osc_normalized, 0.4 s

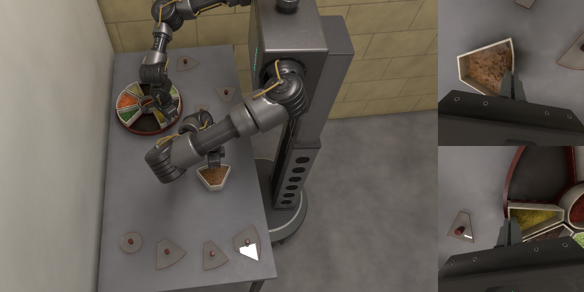R 467 -43 53, 0 0 -100, 67 -75 0, 3. L 273 174 40, 1 0 -100, 9 -100 0, 4. Base. Camera 258 871 1257, -1 -54 -84, -100 2 0

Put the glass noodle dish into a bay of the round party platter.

[-0.002, 0.005, -0.005, 0.000, 0.000, 0.000, 0.75, 0.000, 0.000, 0.000, 0.000, 0.000, 0.000, 1.00, 0.000, 0.000, 0.000]
